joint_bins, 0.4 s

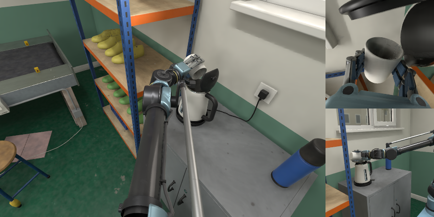R joints -50 2 102 -78 37 10, 858 476 285, 96 23 -14, -21 30 -93, 76. Camera 302 12 704, 44 54 -71, 80 -60 5

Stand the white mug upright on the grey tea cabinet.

114 123 111 152 159 73 138
